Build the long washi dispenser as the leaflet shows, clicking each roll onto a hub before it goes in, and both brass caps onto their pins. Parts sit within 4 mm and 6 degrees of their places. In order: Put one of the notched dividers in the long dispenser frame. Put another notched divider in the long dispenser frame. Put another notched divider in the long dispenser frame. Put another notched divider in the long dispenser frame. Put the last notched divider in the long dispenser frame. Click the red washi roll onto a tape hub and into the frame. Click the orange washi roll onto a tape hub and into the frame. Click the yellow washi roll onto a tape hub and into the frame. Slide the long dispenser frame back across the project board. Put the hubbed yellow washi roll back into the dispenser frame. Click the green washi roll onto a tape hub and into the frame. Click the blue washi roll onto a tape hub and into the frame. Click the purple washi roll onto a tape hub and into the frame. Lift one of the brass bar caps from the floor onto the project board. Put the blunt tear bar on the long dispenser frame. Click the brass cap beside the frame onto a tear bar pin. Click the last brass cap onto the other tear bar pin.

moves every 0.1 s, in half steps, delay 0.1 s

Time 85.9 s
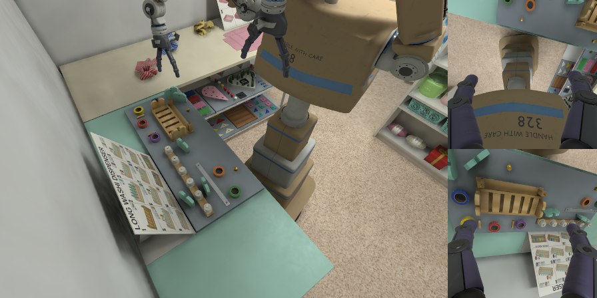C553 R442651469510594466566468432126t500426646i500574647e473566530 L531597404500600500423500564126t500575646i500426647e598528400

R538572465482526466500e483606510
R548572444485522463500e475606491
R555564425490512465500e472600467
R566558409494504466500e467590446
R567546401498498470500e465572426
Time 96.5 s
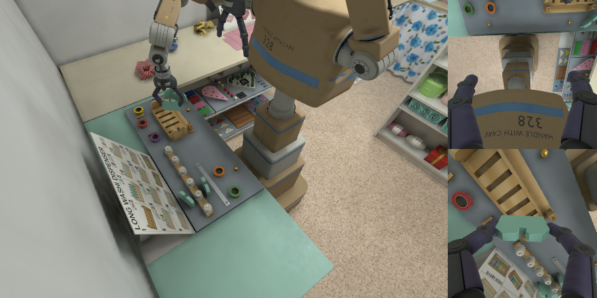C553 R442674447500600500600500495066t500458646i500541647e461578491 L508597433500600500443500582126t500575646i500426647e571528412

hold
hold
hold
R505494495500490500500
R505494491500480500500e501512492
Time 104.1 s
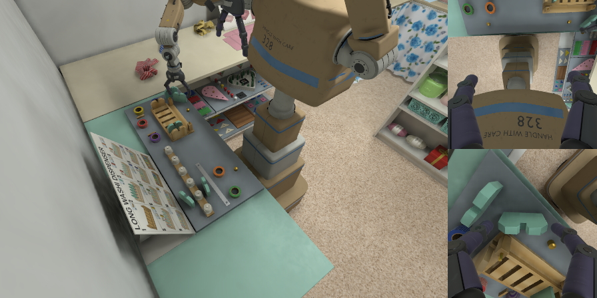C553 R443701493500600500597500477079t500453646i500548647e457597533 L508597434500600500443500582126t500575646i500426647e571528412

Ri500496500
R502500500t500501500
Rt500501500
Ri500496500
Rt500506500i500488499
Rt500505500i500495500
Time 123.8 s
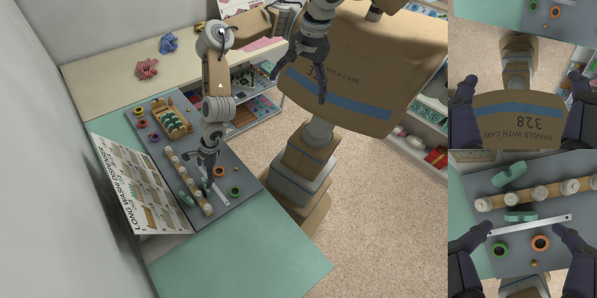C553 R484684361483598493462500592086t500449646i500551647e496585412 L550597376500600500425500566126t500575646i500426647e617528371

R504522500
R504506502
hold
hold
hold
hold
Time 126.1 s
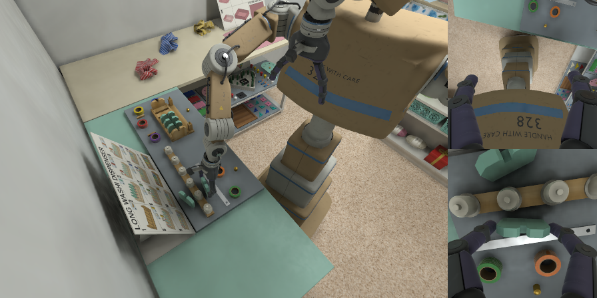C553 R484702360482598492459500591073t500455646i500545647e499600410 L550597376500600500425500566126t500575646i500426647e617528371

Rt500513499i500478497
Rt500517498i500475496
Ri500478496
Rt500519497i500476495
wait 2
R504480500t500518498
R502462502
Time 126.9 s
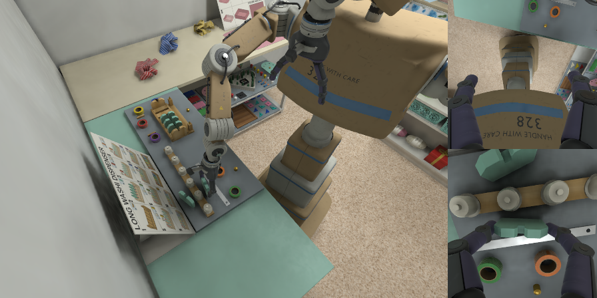C553 R484702360482598492459500591066t500457646i500539646e499599410 L550597376500600500425500566126t500575646i500426647e617528371

R501452506500502500500
R495450513502508500500
R482454536502520498500
R468460564502532496500
R454464586500538496500
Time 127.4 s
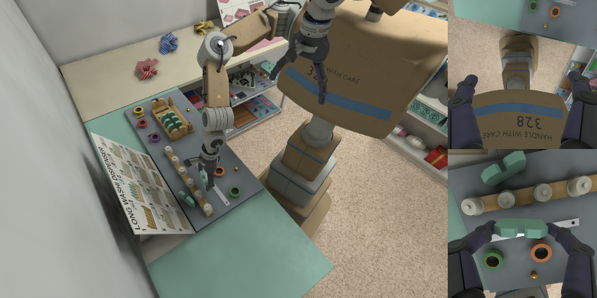C553 R482692364482598493466500594066t500457646i500539646e494593414 L550597376500600500425500566126t500575646i500426647e617528371

R447468597500540496500
R446472599502540496500
R446472601502538496500
R446474603502538498500
R444474604502538498500
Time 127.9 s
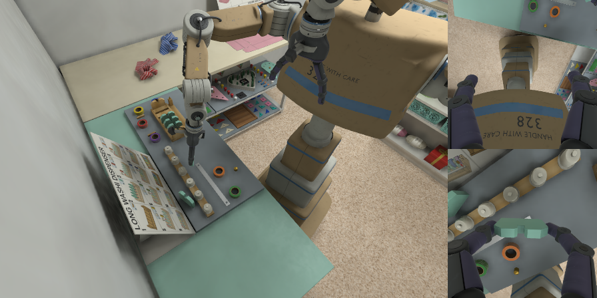C553 R469684389484599499501502600066t500457646i500539646e481587436 L550597376500600500425500566126t500575646i500426647e617528371

R444476604502536500500
R444476604502536500500e487484578
R444478605502536500500
R444480604502538500500
R444484604502538500500
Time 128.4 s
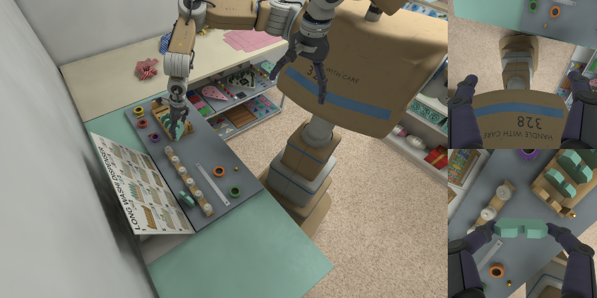C553 R453679416486599504534501594066t500457646i500539646e476583459 L550597376500600500425500566126t500575646i500426647e617528371

R442486604502538502500
R444490604504538503500
R446498603504540503500
R446512601502542504500
R451530593502540504500
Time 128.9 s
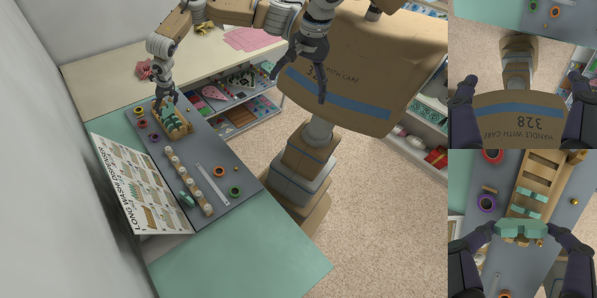C553 R436677447488599511568500573066t500457646i500539646e478586476 L550597376500600500425500566126t500575646i500426647e617528371

R464554569502532504500
R477572543502524504500
R488566520502512504500
R499548506500504504500
R504524500
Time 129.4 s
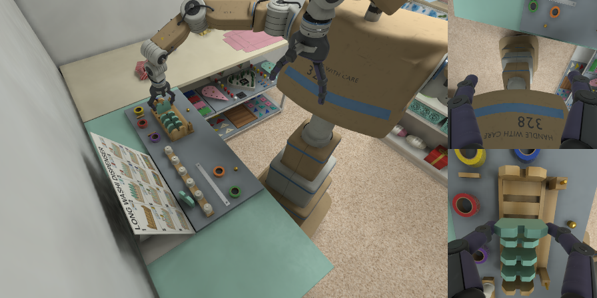C553 R429693461490598515583500556066t500457646i500539646e477595472 L550597376500600500425500566126t500575646i500426647e617528371

hold
hold
hold
hold
hold
hold
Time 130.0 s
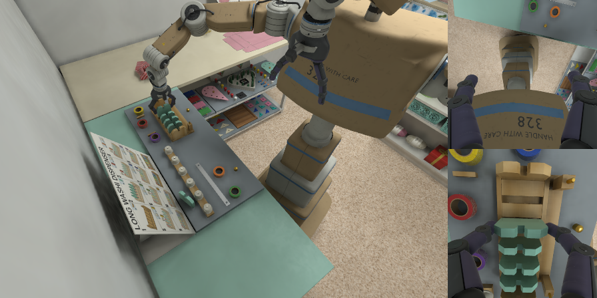C553 R429695461489598515582501557066t500457646i500539646e477596472 L550597376500600500425500566126t500575646i500426647e617528371

R506496499
hold
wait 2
R502498500
hold
R504502502500502500500
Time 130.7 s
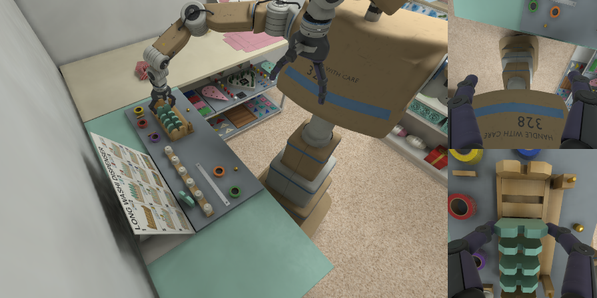C553 R429695461489598515582501557066t500457646i500539646e477596472 L550597376500600500425500566126t500575646i500426647e617528371

R504504502
R504506500
R504504500
R504502502
R504498502
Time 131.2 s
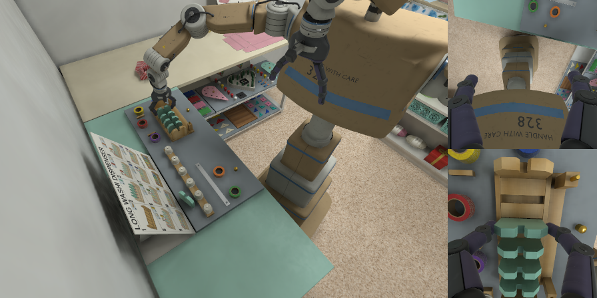C553 R429697461489598515583501556066t500457646i500539646e477597471 L550597376500600500425500566126t500575646i500426647e617528371

hold
hold
R504500502
R504506502
R504508500
R504504500
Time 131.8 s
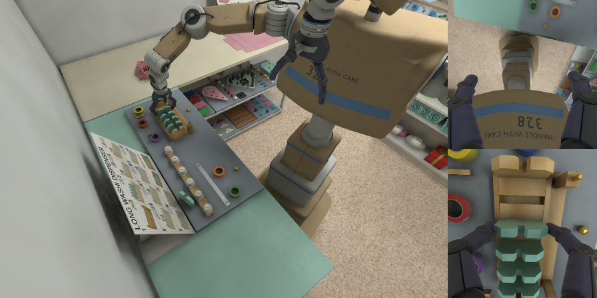C553 R429699461489598515583501556066t500457646i500539646e477598470 L550597376500600500425500566126t500575646i500426647e617528371

R504500500
Rt500513498i500481497
Rt500504500i500494500
Rt500499500i500501500
Rt500497500i500503500
Rt500495500i500505500
Rt500492500i500510500
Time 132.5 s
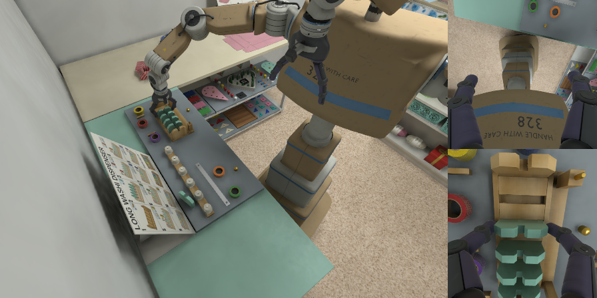C553 R429700461489598515583501556071t500454646i500541646e477599470 L550597376500600500425500566126t500575646i500426647e617528371

Rt500496500i500508500
R504496502t500499500i500504500
hold
Rt500501500
Rt500501500
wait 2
R504480500
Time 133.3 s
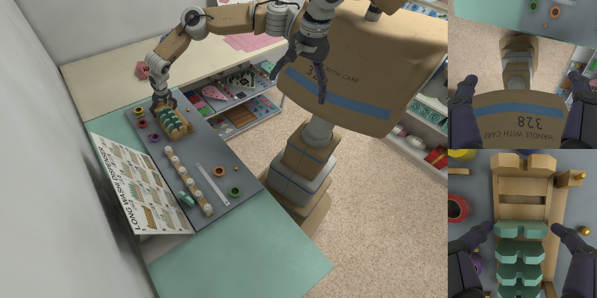C553 R429700461489598515583501556083t500450646i500550647e477599470 L550597376500600500425500566126t500575646i500426647e617528371

R504462500500498500500t500499500i500502500
R507450493500494498500
R512450482498486498500i500501500
R521456455498472498500t500499500
R530464430496458498500
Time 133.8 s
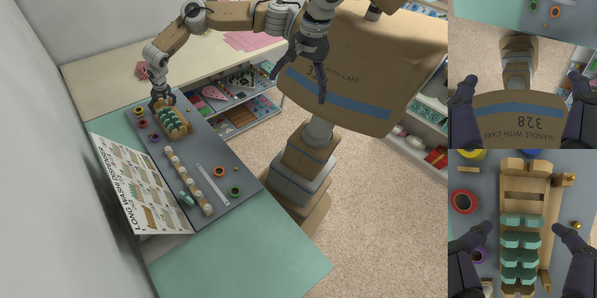C553 R429692459489598514580501560085t500449646i500551647e477593473 L550597376500600500425500566126t500575646i500426647e617528371

R535472409496450498500
R540478400494450499500
R542480394494450501500
R540482396496452500500
R542484394496454502500
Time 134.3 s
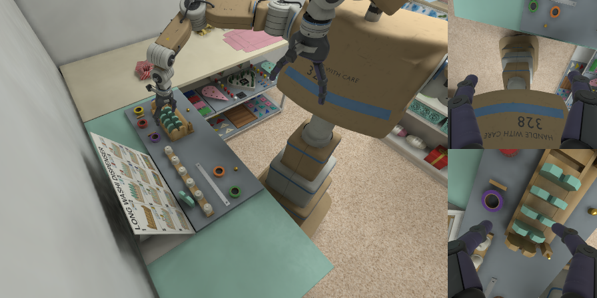C553 R437685435485599504547504588086t500449646i500551647e476589470 L550597376500600500425500566126t500575646i500426647e617528371

R543486392494454503500
R541488392495454505500
R543488392497454504500
R543488390497454506500
R543488390497454506500e513492426
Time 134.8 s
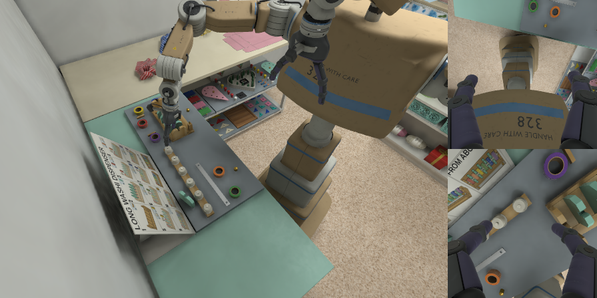C553 R447682406482598494506507600086t500449646i500551647e477587455 L550597376500600500425500566126t500575646i500426647e617528371

R543490390497454508500e520494419
R539490392497456508500
R541492392497454510500
R542494394495454513500
R540498396496452515500
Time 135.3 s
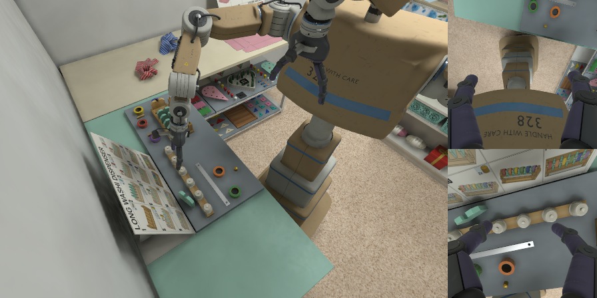C553 R457681376480597484464508593086t500449646i500551647e482586434 L550597376500600500425500566126t500575646i500426647e617529371

R540502398498450514500
R537510407498452514500
R531520424498458514500
R520530451497468512500
R511530476497482508500
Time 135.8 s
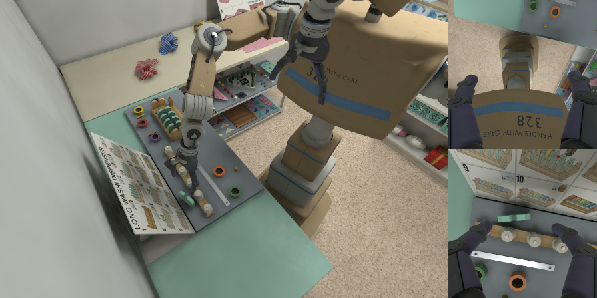C553 R466684349477594473426501567086t500448646i500551647e494592414 L550597376500600500425500566126t500575646i500426647e617529371

R505520493
hold
hold
hold
hold
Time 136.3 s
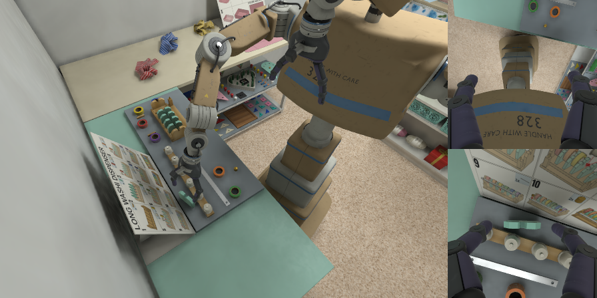C553 R467688347476593471423500563086t500448646i500551647e494594414 L550597376500600500425500566126t500575646i500426647e617529371

hold
R502496504
hold
hold
hold
R502508502
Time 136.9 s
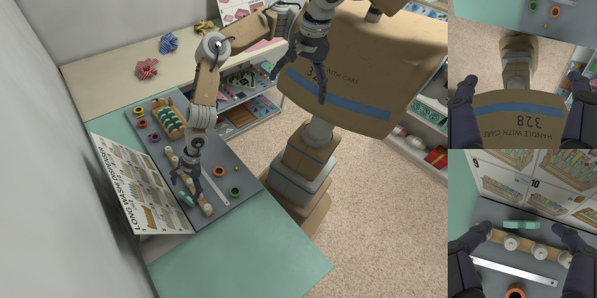C553 R467688347476593471423500564086t500448646i500551647e494594414 L550597376500600500425500566126t500575646i500426647e617529371

R504520503502498500500
R504530503
R502538504
R504538502
R504536502t500505500i500495500e516546496
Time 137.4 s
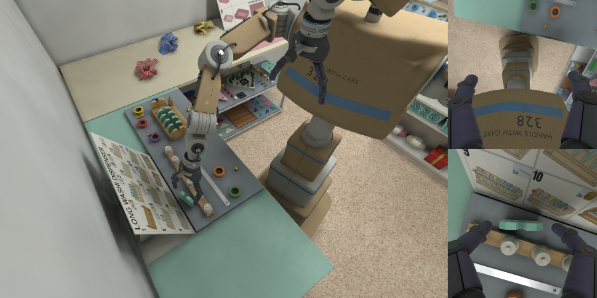C553 R467696347477593472422500563086t500448646i500551647e496599413 L550597376500600500425500566126t500575646i500426647e617529371

R504528502
R502518504i500495500
R504506502t500502500i500496500
hold
Rt500502500
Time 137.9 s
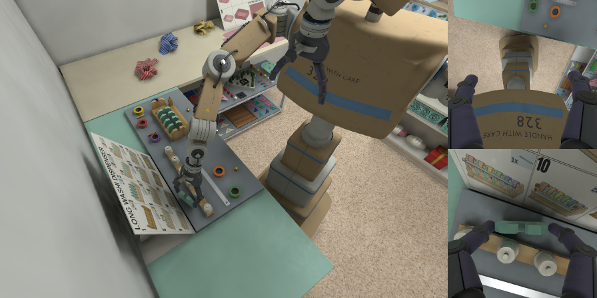C553 R467702347477593471422500563075t500454646i500545647e498606412 L550597376500600500425500566126t500575646i500426647e617528371

Rt500499500i500496500
Rt500505500i500488499
Rt500504500i500495500
Rt500501500i500499500
Rt500507499i500490499
Rt500514499i500480497
Rt500517498i500475495
hold
Rt500518498i500474495
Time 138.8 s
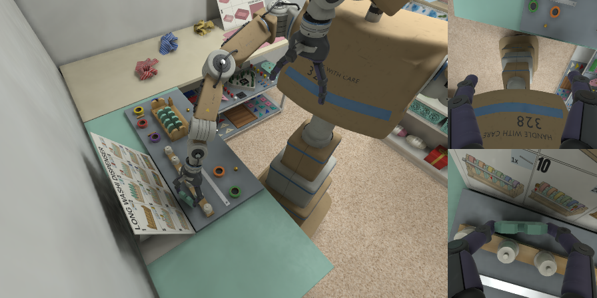C553 R467702347477593471422500563066t500457646i500539646e498606412 L550597376500600500425500566126t500575646i500426647e617528371

hold
Ri500475495
R504494502
R504478502
R502462502
R500450504500502500500
R499444512500506500500
R490440535502520496500
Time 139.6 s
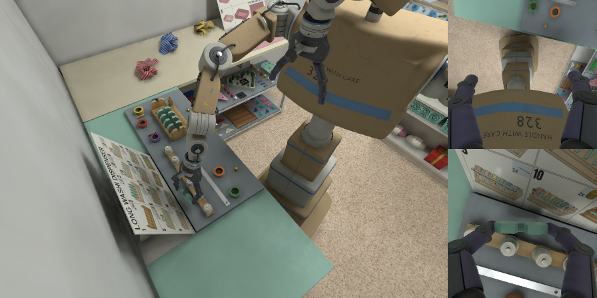C553 R467694348476593471423500564066t500457646i500539646e496601413 L550597376500600500425500566126t500575646i500426647e617528371

R481444563505536489500
R470452586505546487500
R464462601505548489500
R461468610507548489500
R461472613507548491500
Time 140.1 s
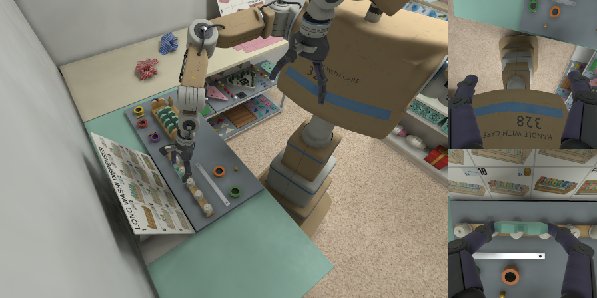C553 R460683368476595482449504586066t500457646i500539646e485591426 L550597376500600500425500566126t500575646i500426647e617528371

R461478613505548493500
R461480613505548493500
R460480616505548495500
R460482616506546497500
R461484613506544497500
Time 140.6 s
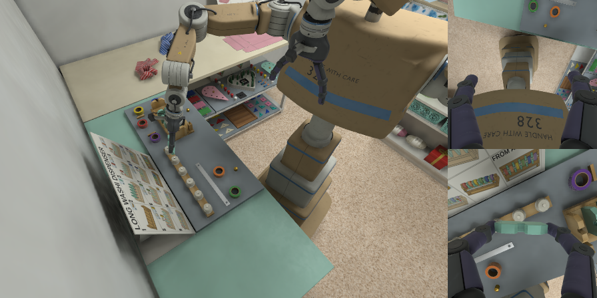C553 R449677398476597496490502600066t500457646i500539646e478587446 L550597376500600500425500566126t500575646i500426647e617528371

R460484616506544499500
R459486614506546501500
R461488613506546501500
R461490613506546503500
R461494612507546505500
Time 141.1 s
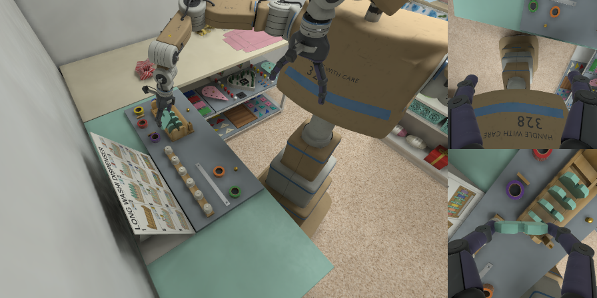C553 R438675429478597509532498595066t500457646i500539646e476586464 L550597376500600500425500566126t500575646i500426647e617528371

R461498612507546507500
R461506613507548507500
R463520609505550509500e504512518
R465534597505548511500
R473556576505540511500
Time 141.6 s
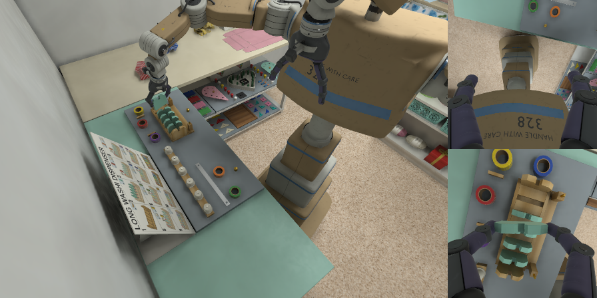C553 R427678459479595524569497572066t500457646i500539646e477588474 L550597376500600500425500566126t500575646i500426647e617528371

R482574553505530509500
R493566527503518508500
R501550510
R504524500
hold
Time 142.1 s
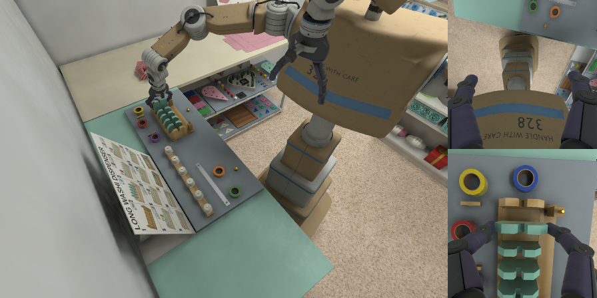C553 R423694469480593531583499556066t500457646i500539646e477598470 L550597376500600500425500566126t500575646i500426647e617527371

hold
R504498500
hold
hold
R506496497
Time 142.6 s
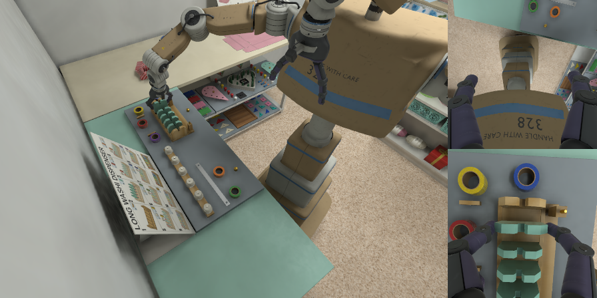C553 R423695469479593530582500557066t500457646i500539646e477599469 L550597376500600500425500566126t500575646i500426647e617527371

R506498497
R506500497
hold
R504500500
R504504502
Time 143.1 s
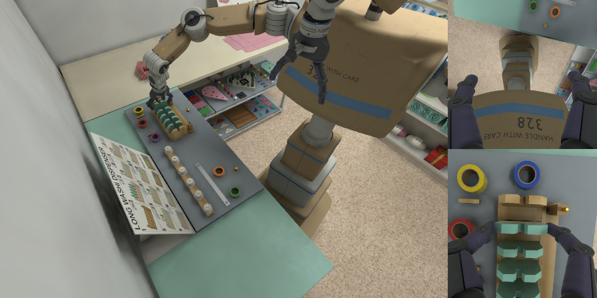C553 R424695468479593530582500557066t500457646i500539646e477599469 L550597376500600500425500566126t500575646i500426647e617527371

R504506502
R504504502
hold
R504498500
hold
